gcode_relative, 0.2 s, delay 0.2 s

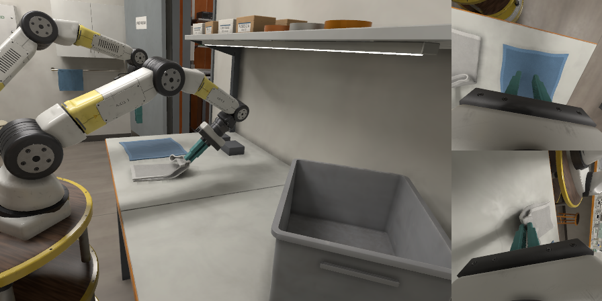R 559 -344 64, -46 53 -71, -47 53 71, 7. L 669 -37 154, 0 0 -100, 72 70 0, 30. Camera -386 -834 473, 89 32 -33, 36 -93 6

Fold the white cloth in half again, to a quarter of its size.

T1 G91 G1 X4.6 Y-5.7 Z-10.4 A0.0 B0.0 C0.0 S6.5
T2 G91 G1 X0.1 Y-0.3 Z-0.1
